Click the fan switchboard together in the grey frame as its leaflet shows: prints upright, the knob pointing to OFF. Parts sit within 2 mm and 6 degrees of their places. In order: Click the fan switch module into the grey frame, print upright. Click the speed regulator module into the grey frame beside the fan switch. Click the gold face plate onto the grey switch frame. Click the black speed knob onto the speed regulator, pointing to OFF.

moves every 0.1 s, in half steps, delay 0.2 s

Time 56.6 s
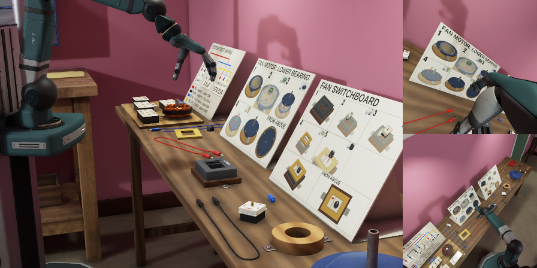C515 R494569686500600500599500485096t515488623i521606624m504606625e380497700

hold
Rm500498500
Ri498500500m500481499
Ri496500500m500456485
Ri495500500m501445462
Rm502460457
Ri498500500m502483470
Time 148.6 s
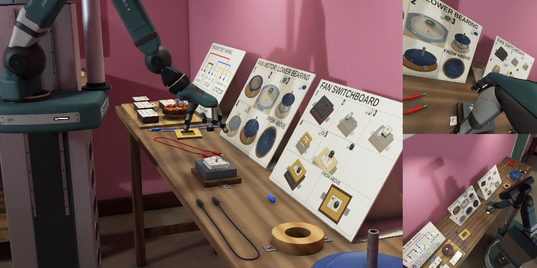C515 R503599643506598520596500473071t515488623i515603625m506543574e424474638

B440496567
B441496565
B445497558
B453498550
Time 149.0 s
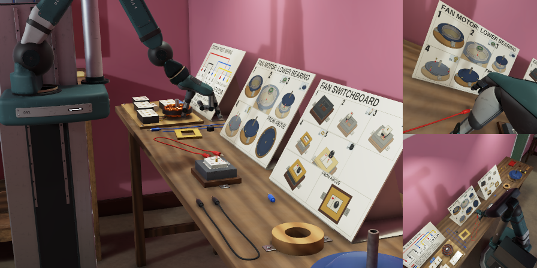C515 R499599690502598521600500491071t515488623i515603625m506543574e422474670

B464498539
B478499525
B491499509
R502500494
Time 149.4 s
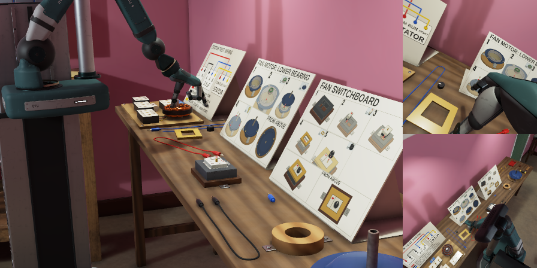C515 R489599729499598520600500507071t515488623i515603625m506543574e416474697

hold
hold
R499500502500500500500 B500500500
hold
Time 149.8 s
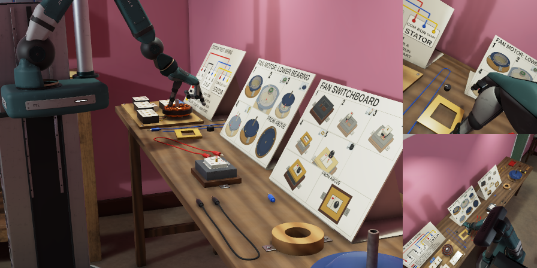C515 R488599732498598521600500508071t515488623i515603625m506543574e415474699

hold
hold
hold
hold
hold
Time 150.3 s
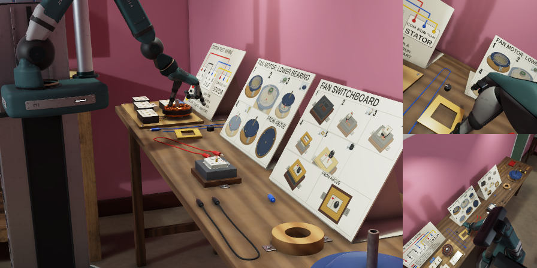C515 R487599732498598521600500508071t515488623i515603625m506543574e415474699

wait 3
R503534499
R505566498
R505576498
R503564499
R498536499
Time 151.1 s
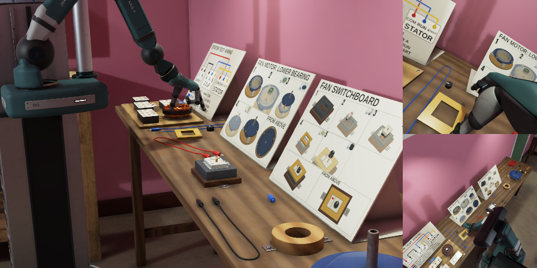C515 R488606732498598520600500508071t515488623i515603625m506543574e421478701

R498512499
hold
hold
hold
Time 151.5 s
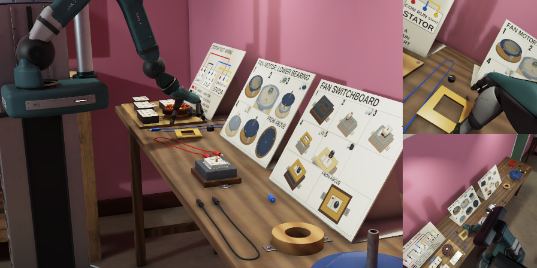C515 R488615732498598521600500508071t515488623i515603625m506543574e428483704

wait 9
R498518510498496499500
R496536520498494499500
R496544524500492500500
R494542524500494500500
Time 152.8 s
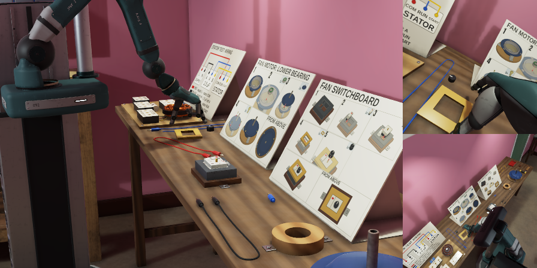C515 R488615732499598520600500508071t515488623i515603625m506543574e429484704

R495534517500496500500
R497524512500496500500
R497514507
hold
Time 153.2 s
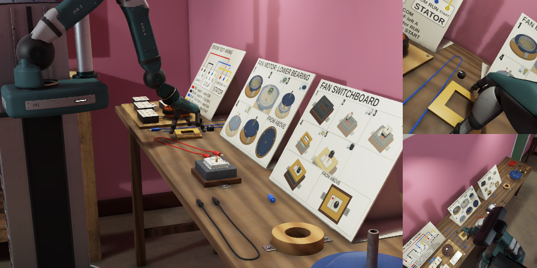C515 R487624737497598520599500513071t515488623i515603625m506543574e434491709

Ri500503499
hold
Ri500503499
Ri500502499
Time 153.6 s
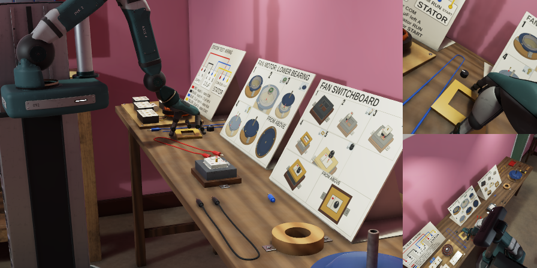C515 R487627738497598519599500514071t515488623i515604624m506543574e435492710

Rt500510501i500496501
hold
Ri500494501
Rt500508501i500497500
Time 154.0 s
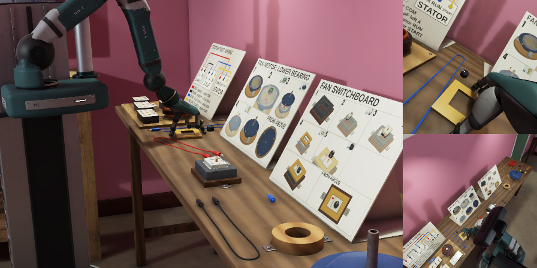C515 R487627738497598519599500514069t515490623i515604624m506543574e435492710

Rt500508501
Rt500507501i500501500
Rt500513501i500495501m500500498
Rt500519501i500488502m500500497
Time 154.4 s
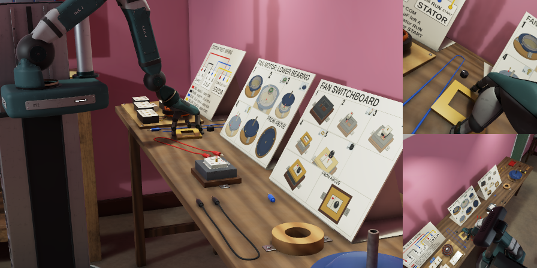C515 R487626738497598519599500514059t515496624i515597626m506543574e435492710

R500502500i500486502m500500497
R502492501t500519501i500485502m500500497
R500476500m500500497
R498448499m500500497
